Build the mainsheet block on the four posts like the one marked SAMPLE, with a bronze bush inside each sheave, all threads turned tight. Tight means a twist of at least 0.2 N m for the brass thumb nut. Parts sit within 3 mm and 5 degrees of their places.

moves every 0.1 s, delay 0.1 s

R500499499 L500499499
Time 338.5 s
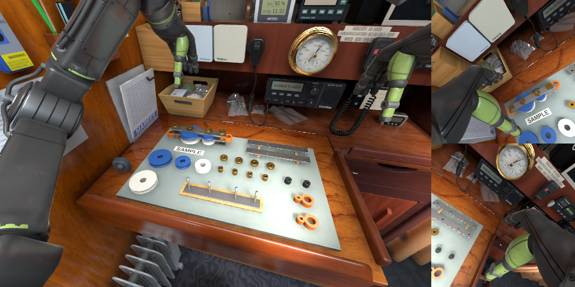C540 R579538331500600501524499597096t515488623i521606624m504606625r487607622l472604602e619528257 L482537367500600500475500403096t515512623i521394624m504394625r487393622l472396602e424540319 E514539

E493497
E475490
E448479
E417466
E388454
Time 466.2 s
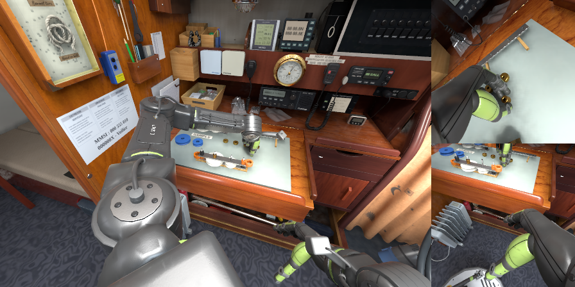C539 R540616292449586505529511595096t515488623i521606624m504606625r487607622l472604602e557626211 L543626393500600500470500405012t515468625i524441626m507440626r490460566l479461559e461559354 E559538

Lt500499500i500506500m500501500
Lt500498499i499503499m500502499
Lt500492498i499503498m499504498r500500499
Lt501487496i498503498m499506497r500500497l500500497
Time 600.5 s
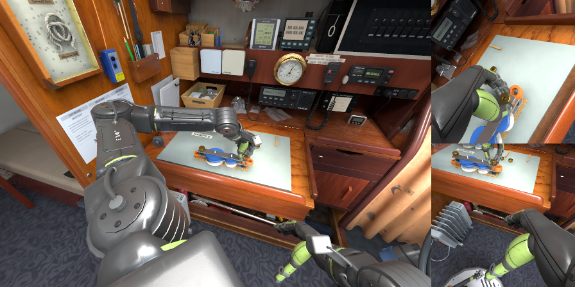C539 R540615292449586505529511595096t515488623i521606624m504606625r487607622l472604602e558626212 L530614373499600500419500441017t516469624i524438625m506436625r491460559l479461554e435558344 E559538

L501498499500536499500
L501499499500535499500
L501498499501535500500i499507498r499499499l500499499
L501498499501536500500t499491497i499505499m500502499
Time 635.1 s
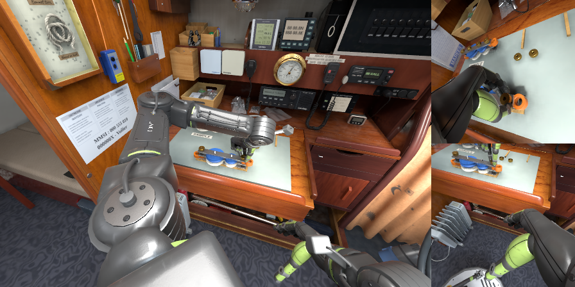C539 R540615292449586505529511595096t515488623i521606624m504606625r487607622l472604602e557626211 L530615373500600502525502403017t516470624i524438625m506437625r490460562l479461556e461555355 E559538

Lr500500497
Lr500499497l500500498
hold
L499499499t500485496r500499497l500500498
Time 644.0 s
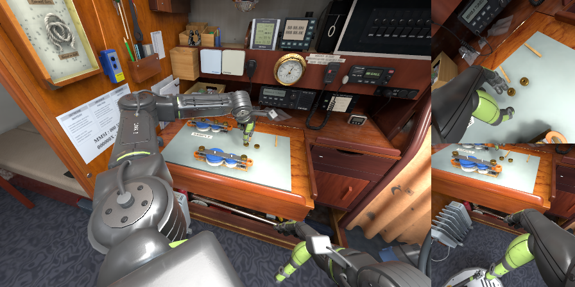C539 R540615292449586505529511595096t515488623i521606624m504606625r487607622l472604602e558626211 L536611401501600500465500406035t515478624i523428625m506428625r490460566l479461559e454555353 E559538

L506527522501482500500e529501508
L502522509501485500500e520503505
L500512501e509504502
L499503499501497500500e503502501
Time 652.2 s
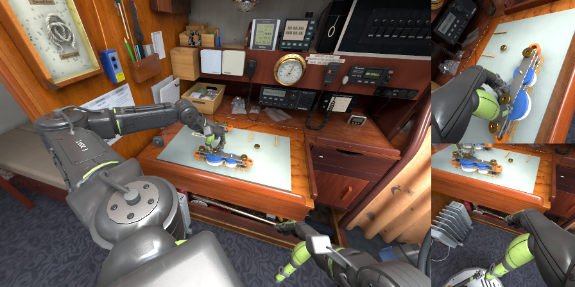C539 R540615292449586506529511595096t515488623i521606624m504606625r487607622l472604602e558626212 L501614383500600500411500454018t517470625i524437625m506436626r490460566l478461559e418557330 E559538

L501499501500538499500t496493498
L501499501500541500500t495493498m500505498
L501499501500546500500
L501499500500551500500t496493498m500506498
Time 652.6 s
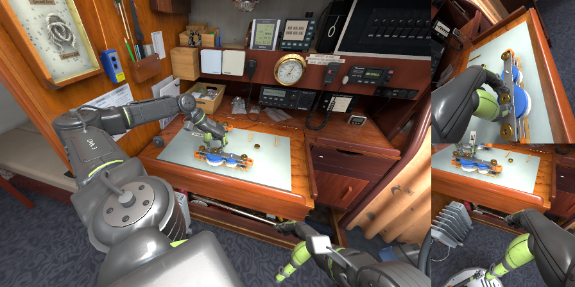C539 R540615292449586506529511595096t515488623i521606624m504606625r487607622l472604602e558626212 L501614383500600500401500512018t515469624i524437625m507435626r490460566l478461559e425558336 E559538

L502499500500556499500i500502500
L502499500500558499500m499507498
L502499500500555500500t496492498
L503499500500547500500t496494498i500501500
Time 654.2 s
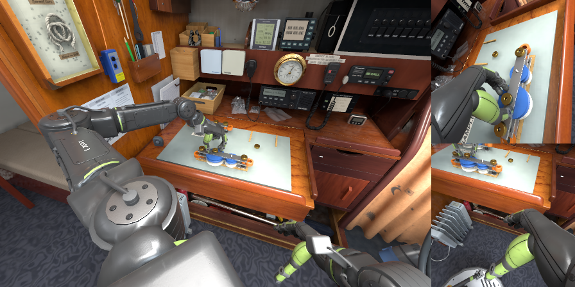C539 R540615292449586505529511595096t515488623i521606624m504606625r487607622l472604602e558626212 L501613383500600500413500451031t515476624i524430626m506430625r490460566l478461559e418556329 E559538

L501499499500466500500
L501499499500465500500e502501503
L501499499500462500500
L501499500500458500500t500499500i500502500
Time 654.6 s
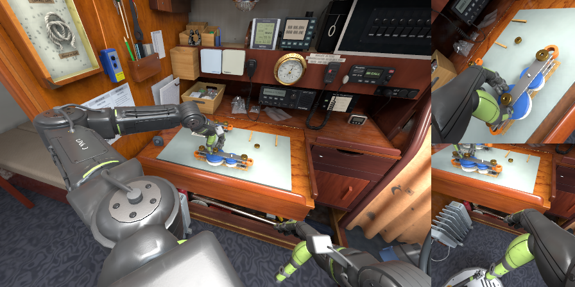C539 R540614292449586505529511595096t515488623i521606624m504606625r487607622l472604602e558626212 L501613382500600500449500414031t515476624i524430626m506430625r490460566l478461559e419555330 E559538

L501499500500454500500t500495500i500506500m500504501
L501500500500449500500
L501500500500449500500t500495500i500506500m500504500
L501499500500453501500t500500499i500501500m500501500
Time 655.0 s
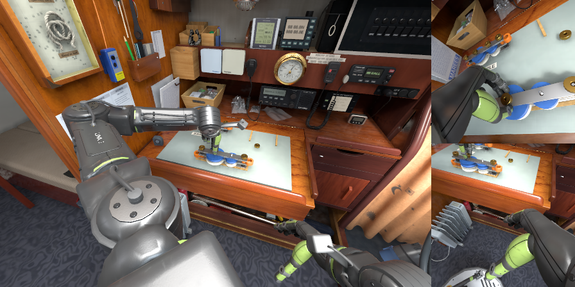C539 R540614292449586506529511595096t515488623i521606624m504606625r487607622l472604602e558626212 L501613383501600500517500402022t515472624i524436626m506434626r490460566l478461559e430555341 E559538

L501499500500468501500t501495499i499502499m500502499r500500499
L500499499500485501500t502489497i499505498m500504498r500500497l501499498
L499499499t502483495i499508497m500507497
Lr500500497l501499497
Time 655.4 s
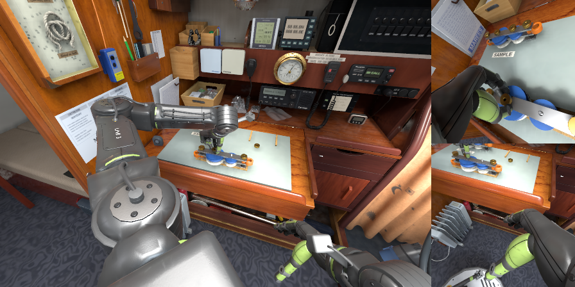C539 R540614292449586505529511595096t515488623i521606624m504606625r487607622l472604602e558626212 L501613383500600500545500411018t515471624i524438625m506437624r490459564l479460558e437556345 E559538

Li499507498m500506498r500500497
L499499500499511500500t501485496l500500498
L499499499499527500500r500500497l500500498
Re500499501 L499499499500541500500l500500498e466499476
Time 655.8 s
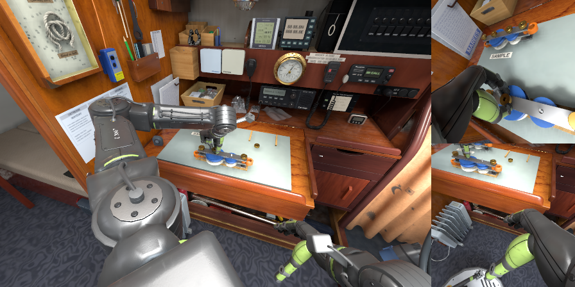C539 R540614292449586505529511595096t515488623i521606624m504606625r487607622l472604602e557626212 L501613383500600499529499404017t516470624i524439625m506437624r490460561l479460555e433555343 E559538

L499499499500551500500r500500497l500499498
L499499499500553499500
L499500499500550499500r500499497l500499498e473498475
L499500500500544500500
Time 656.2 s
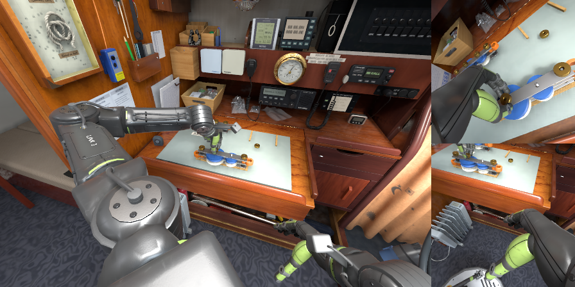C539 R540615292449586505529511595096t515488623i521606624m504606625r487607622l472604602e558626212 L501613382500600499458499409017t516470624i524438625m506437624r490459558l479459553e420555332 E559538

L500499500501539499500
L500499500501535499500t499485496r499499499l500499499e495500494
L500499501501534499500
L500499501500534499500
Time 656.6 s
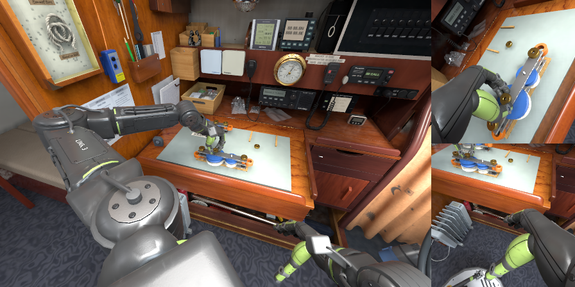C539 R540615292449586506529511595096t515488623i521606624m504606625r487607622l472604602e558626212 L501614382500600500418500443017t516470624i524438625m506437624r490458556l478458551e418555329 E559538

L500499501500534499500
L501499500500537499500e511510511
L501499500500541500500
L501499500501546500500t498486495r500499499
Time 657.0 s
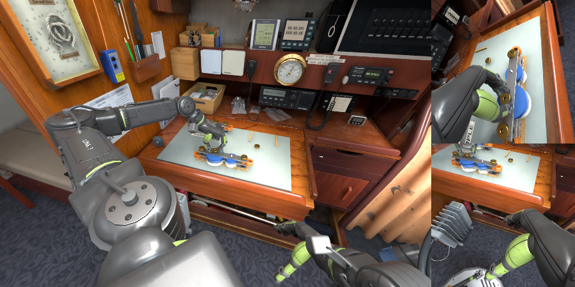C539 R540615292449586505529511595096t515488623i521606624m504606625r487607622l472604602e558626212 L501614383500600500400500494017t516469624i524438625m506437624r490458556l478458551e422558334 E559538

L501499500501552499500
L501499500500556499500
L502499500500559499500
L502499500500555500500
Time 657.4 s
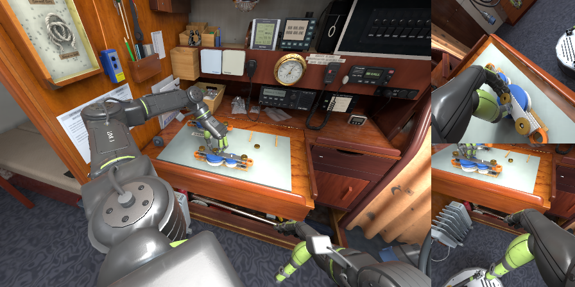C539 R540615292449586506529511595096t515488623i521606624m504606625r487607622l472604602e558626212 L501614382501600501426500567017t515469624i524438625m506436624r490457556l478458551e438557345 E559538

L502499500500547500500t499487496
L502499500500522500500t499494498i499504499m500503499
L501499499500488500500t500501500i500499500m500499500
L500499499500461500500t500502500i500498500m500497500
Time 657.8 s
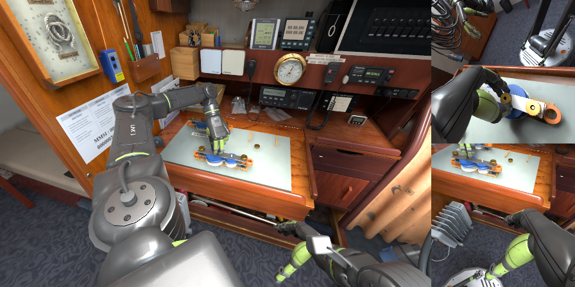C539 R540615291449586505529511595096t515488623i521606624m504606625r487607622l472604602e557626211 L501614382500600500450500586019t515471624i524437625m506436624r490457556l478458551e445556349 E559538

L500498500500448500500t500504500i500496500m500495500
Re500500500 L500498499500444500500i500496500e455506471
L501497499501443499500m500498500
L501498499501447499500i500498500r500500501l500500501
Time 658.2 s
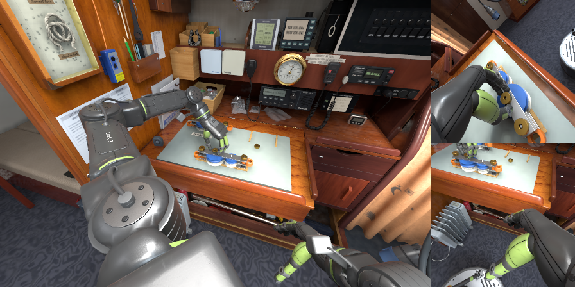C539 R540615291449586505529511595096t515488623i521606624m504606625r487607622l472604602e558626211 L501614383500600500403500525027t515474624i524433625m506432624r490457556l478458551e428558338 E559538

L500498499500452499500t500501500i500498500m500499500r500501504l501502503
L501498499500458499500r500503505l501503504
L501498499500462500500t500501501m500499501r500502506l500501504e487493487
L501499499500465500500l500501502
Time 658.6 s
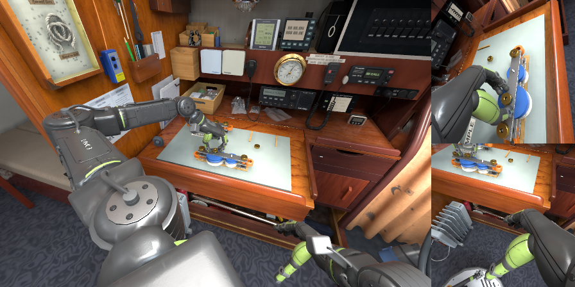C539 R540615292449586505529511595096t515488623i521606624m504606625r487607622l472604602e558626212 L501613383500600500408500461030t515475624i524431625m506431625r490460561l478460555e419556330 E559538

L501499499500467500500l500500502
L501499499500468500500r500500502e500498500
L500500499500467500500r500500502l500500502
L500499500500463500500r500500502
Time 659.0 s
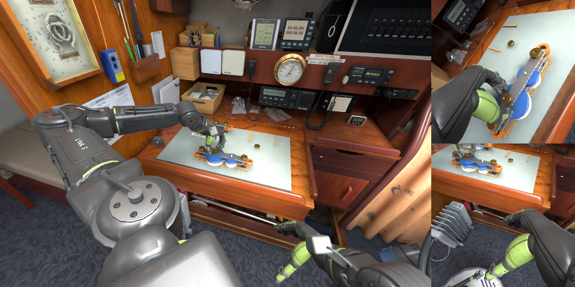C539 R540615292449586505529511595096t515488623i521606624m504606625r487607622l472604602e558626212 L501614382500600500436500423030t515476625i524431625m506431625r490460564l478460557e418554329 E559538

L501499500500458500500t500498500i499501500m500501500r500500502l501501503
L502499500500453500500t500494500i499504500m500505500
L501500500500448500500m500505500
L501500500500448501500t500495500i500504500m500505500
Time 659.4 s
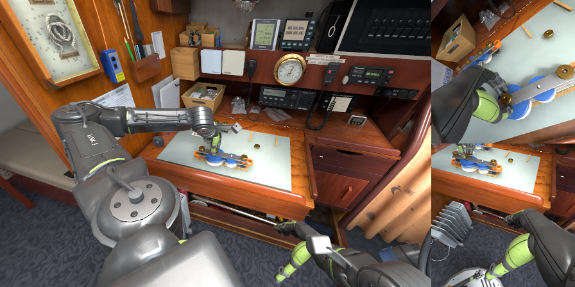C539 R540615292449586505529511595096t515488623i521606624m504606625r487607622l472604602e558626212 L501614382501600499499499400023t515472625i523434625m506434625r490460566l479461560e426555337 E559538

L501499500500454501500t500499500i500499500m500501500
L501499500500478501500t501494498i500501500m500502499l500500499
L500500499500512501500t502488496i500504499m500504498r500500497l500500498
L499499499500537500500t502484495i499506498m500506497l501500497e470500479
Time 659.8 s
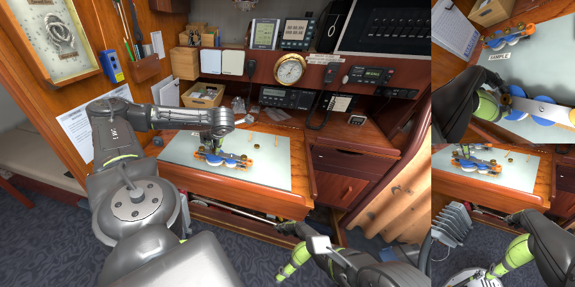C539 R540615292449586505529511595096t515488623i521606624m504606625r487607622l472604602e557626211 L501614382500600500528500404019t514470624i523436625m506437625r490460565l479461559e433555342 E559538

L499499499500550500500t502484495i499506498r500500497
L499499500500553500500m500506497r500500497l501499497e467499471
L500498500500550500500t500485496r500500497
L500498500500544499500t499486496l500500498
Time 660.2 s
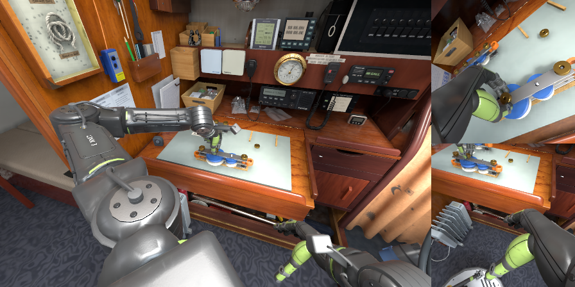C539 R540615292449586506529511595096t515488623i521606624m504606625r487607622l472604602e558626212 L501614382499600499457499410017t517469624i523436625m506437624r490460561l479460555e420555332 E559538

L500498500500538499500m499506498r500500497l500500498e490499489
L501498501501535499500t498486495l500500498
L501498501501533499500
L501498501500533499500m500506498r500499498l500499498
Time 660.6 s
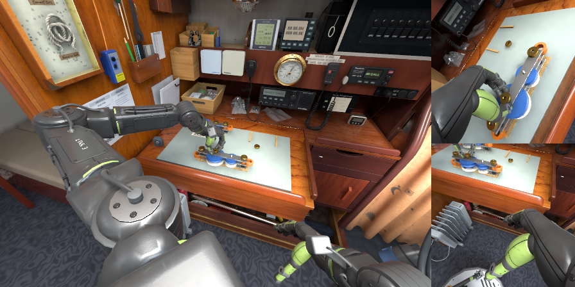C539 R540615292449586506529511595096t515488623i521606624m504606625r487607622l472604602e558626212 L501614382500600500417500443017t516468624i523436625m506437624r490460559l479460553e418554329 E559538

L501498501500534499500
L501498500500536499500e511511510
L502498500500540499500t497486496r500499499l500499499
L502498500500546500500
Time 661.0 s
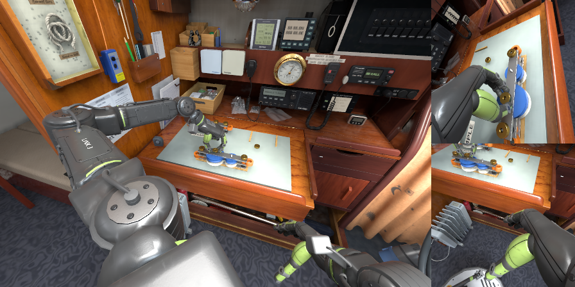C539 R540615292449586505529511595096t515488623i521606624m504606625r487607622l472604602e558626212 L501614383500600500400500493017t516468624i523436625m506437624r490459557l478459552e422557333 E559538

L502498500500552500500
L502498500500556499500t498487496r499498499
L502498500500558499500
L502498499499555500500
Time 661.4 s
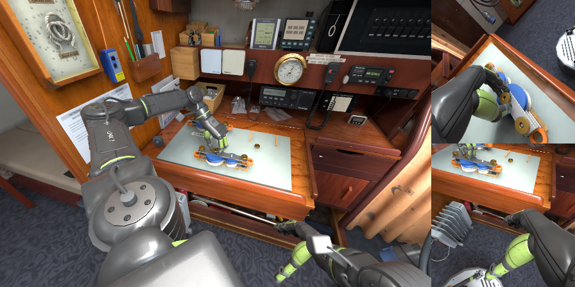C539 R540615292449586506529511595096t515488623i521606624m504606625r487607622l472604602e558626212 L501614383501600501426500567017t515468624i523436625m506436625r490457556l478459551e438557345 E559538

L502498499499548500500
L502498499500522500500t499494498i500503499m500503499
L502498498500488500500t501500500i500499500m500499500
L501497498500462500500t500502500i500497500m500497500
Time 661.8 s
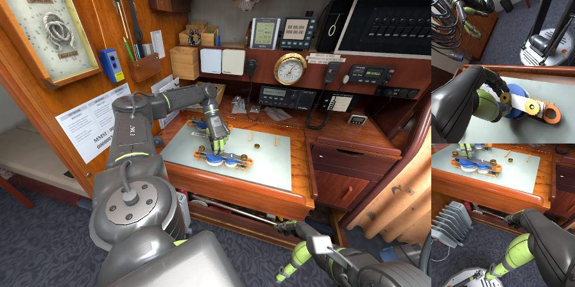C539 R540615291449586505529511595096t515488623i521606624m504606625r487607622l472604602e558626211 L501614382501600500449500586019t514470624i524436625m506436625r490457556l478459551e445556349 E559538

L500497499500448500500t500504500i500495500m500495500
Re500499501 L500497499500443500500e455503471
L500497498500443500500i500499500m500498500
L501498498500447499500t501503500m500499500r500501502l501502502
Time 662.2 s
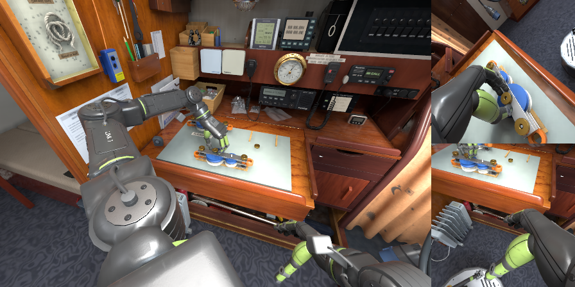C539 R540615291449586505529511595096t515488623i521606624m504606625r487607622l472604602e558626211 L501613383500600501403500524027t514473624i524431625m506432625r490457556l478459551e427557338 E559538

L500499499500452499500i500500501r500502506l501502505
L500499499500458499500i500499501r500501504l501502505e481494482
L501498499500462500500m500499500r500502504
L501498499500465500500i500499500r500502504l500500502
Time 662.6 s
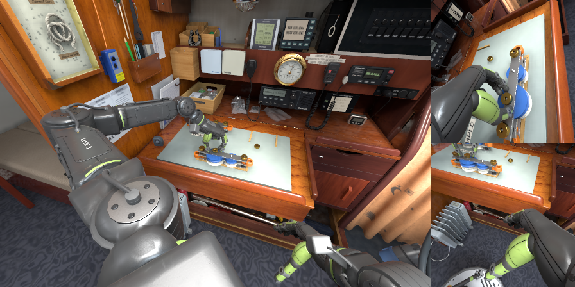C539 R540615292449586506529511595096t515488623i521606624m504606625r487607622l472604602e558626212 L501614383500600500408500461029t515475624i524431626m506431625r490459561l479461556e419555330 E559538

L501499499500467500500l500500502e495497495
L501499499500468500500r500500502
L500499500500466500500r500500502l500500502
L500500500499463500500t500501500r500499501
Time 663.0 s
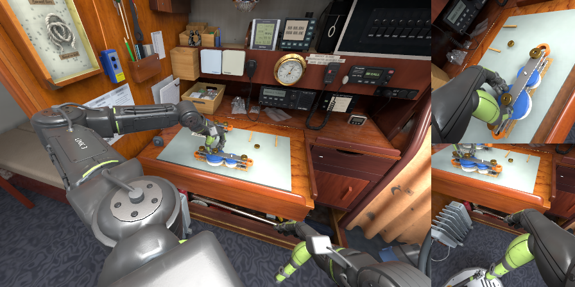C539 R540615292449586505529511595096t515488623i521606624m504606625r487607622l472604602e558626211 L501614382500600500436500423030t515475624i524430625m506430625r490460564l478461558e418553329 E559538

L501499500500459500500t500500501i500501500r500499502
L501499500500453500500t500496501i500505500m500504501l501500501
L501500500500447500500t500496500
L501501499500448501500t500494500i500505500m500504500
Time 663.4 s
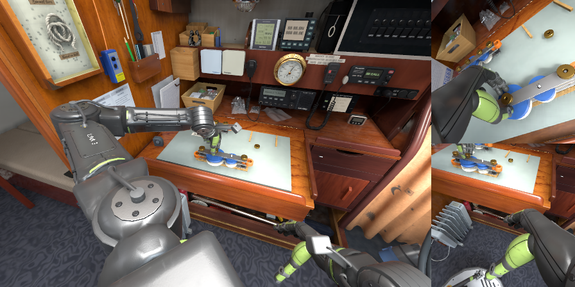C539 R540615292449586505529511595096t515488623i521606624m504606625r487607622l472604602e558626212 L501614383501600499499499400025t515473625i524434625m506433626r490460566l479461560e426554337 E559538

L501500499500453501500t500498500i500501500m500501500
L501499500500468501500t501493498i500502499m500502498r500500499l500500499
L501499499500486501500t502487496i499505498m500505498r500500497l500500498
Lt502482494i499507498m500507497l501500497
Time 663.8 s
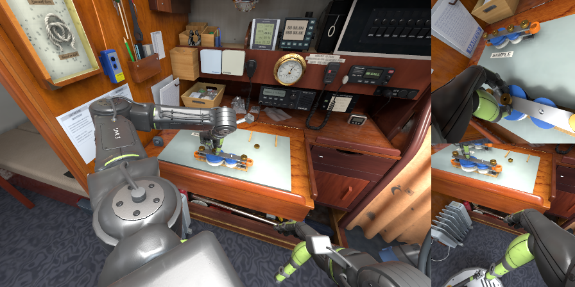C539 R540615292449586505529511595096t515488623i521606624m504606625r487607622l472604602e558626211 L501614382501600500545500410019t515470624i523437625m506436624r490460565l479461559e437556345 E559538

Lr500500497
Li499507498r500500497l501499497
L499499500499510500500r500500497
L499499500499527500500r500500497l500500498
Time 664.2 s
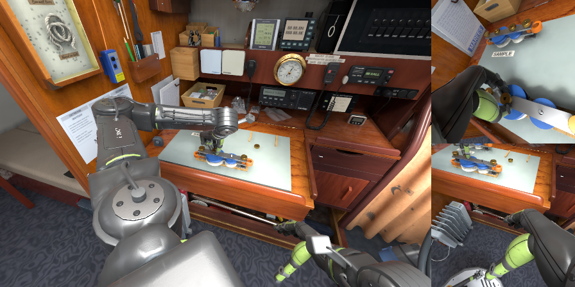C539 R540615292449586505529511595096t515488623i521606624m504606625r487607622l472604602e558626212 L501614382500600500540500408017t515469624i523437625m506437624r490460562l479460555e436556345 E559538

L499499500500542500500r500500497l500500498e465498476
L499499500500551500500l500500498
L499499500500553500500r500499497l500499498
L500499500500550499500e474497475
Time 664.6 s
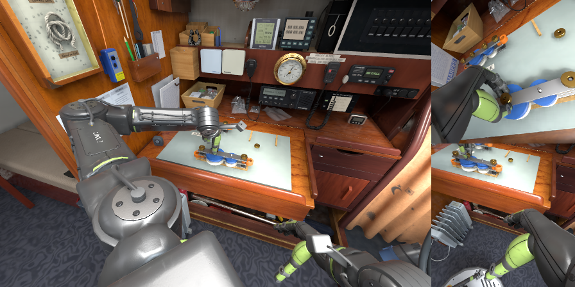C539 R540614292449586505529511595096t515488623i521606624m504606625r487607622l472604602e558626212 L501613383500600499473499404017t516469624i524437625m506437624r490460559l479460553e423553334 E559538

L500499500500544499500
L500499500500539499500t500485496r500499499l500499499
L500498500501535499500
L501498500501532499500
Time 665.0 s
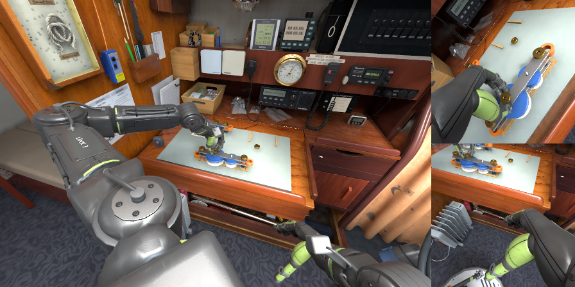C539 R540615292449586505529511595096t515488623i521606624m504606625r487607622l472604602e558626211 L501614382500600500424500435017t516469624i524437625m506437624r490458557l478459552e418553329 E559538

L501499500500532499500i499508498r499499499l500499499e502507503
L501499500500533499500
L501499500500536500500
L501499500501540500500
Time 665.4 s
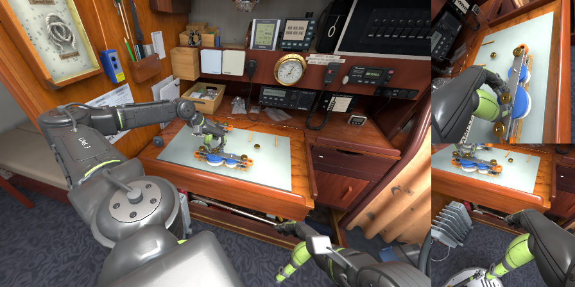C539 R540615292449586505529511595096t515488623i521606624m504606625r487607622l472604602e558626212 L501614383500600500402500478017t516469624i524436625m506437624r490458556l478458551e421555332 E559538

L501499499501546500500
L501499499500552500500
L502499499500556500500
L502499499500558500500
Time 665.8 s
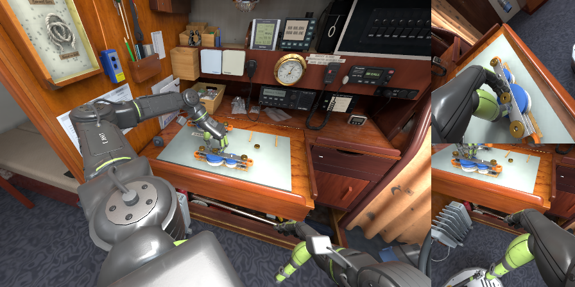C539 R540615292449586505529511595096t515488623i521606624m504606625r487607622l472604602e558626211 L501614383501600500413501549017t515469624i524437625m506437624r490458556l478458551e433557342 E559538

L501499499500555500500
L501499498500548500500t499486496
L501498498501522500500t500493498i499504499m500502499
L501498498501488501500t501500500i500499500m500499500
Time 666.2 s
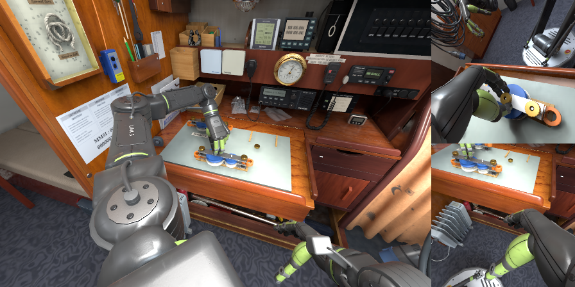C539 R540615291449586505529511595096t515488623i521606624m504606625r487607622l472604602e558626211 L501614382501600500458501591017t515469624i524437625m506437624r490458556l478458551e447557350 E559538

L500498499501461501500t500502500i500497500m500497500
L499497499500447501500t500504500i500495500m500495500
Re500500501 L499497498500443500500i500496500e454503471
L499498498500443500500m500498500
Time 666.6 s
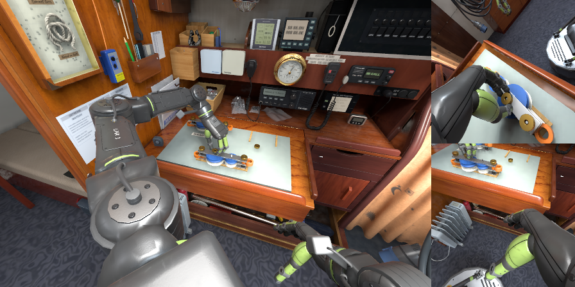C539 R540615291449586505529511595096t515488623i521606624m504606625r487607622l472604602e558626211 L501613383500600500410500543026t515473624i524432625m506433624r490458556l478458551e432557341 E559538

L500499499500447500500t500503500m500499501r500500503l500502503
L500499499501452500500i500499500m500499501r500501504l500501503
L500499499501458499500r501503504l501502506
L500499499500463499500m500499500r500501505l501501503e488492487
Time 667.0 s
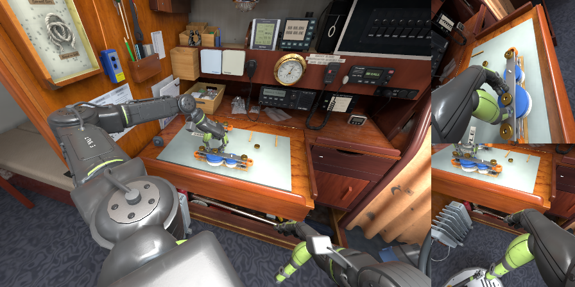C539 R540615292449586505529511595096t515488623i521606624m504606625r487607622l472604602e558626211 L501614383500600500406501467030t515476624i524431625m506431625r490460560l478460555e420554331 E559538

L501499499500466500500
L501498499500468500500m500499500r500500504l500500502
L501499499500469500500r500500502e499499499
L501499499500467500500r500500502
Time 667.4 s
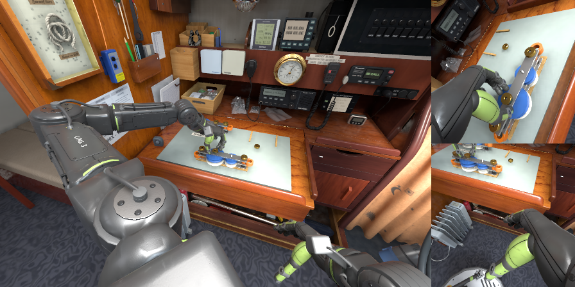C539 R540615292449586505529511595096t515488623i521606624m504606625r487607622l472604602e558626211 L501614382500600500427500432030t515476624i524430625m506430625r490460564l478460557e418552329 E559538

L501499500500463500500r500500502l500500502
L500500500500458500500t500499500i500501500l501501502
L501500500500453500500t500495500i500505500m500504500
L501500500500447501500
